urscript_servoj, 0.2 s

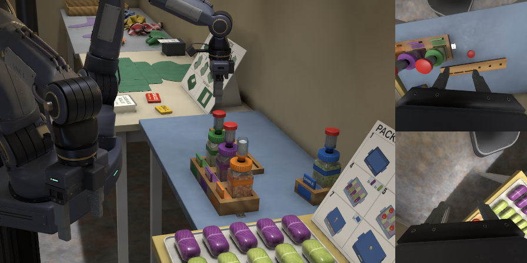R joints 37 8 2 86 -17 75 -19, 353 -502 237, 0 0 -100, 24 97 0, 76. L joints -43 18 -56 98 -5 67 9, 423 288 217, 1 0 -100, -31 95 0, 54. Torso joints 502. Base. Camera 727 -1217 742, -22 90 -39, 97 25 3
servoj([0.6380, 0.1312, 0.0300, 1.4996, -0.2977, 1.3159, -0.3237]) # right
rq_move(80) # right
servoj([-0.7576, 0.3118, -0.9746, 1.7182, -0.0911, 1.1718, 0.1596]) # left
rq_move(131) # left
set_torso([0.502])
set_base([0.000, 0.000, 0.0000])

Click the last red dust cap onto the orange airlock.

servoj([-0.6376, 0.3413, -0.9636, 1.7971, -0.0649, 1.0373, 0.0591]) # left
set_base([0.000, 0.000, 0.0003])
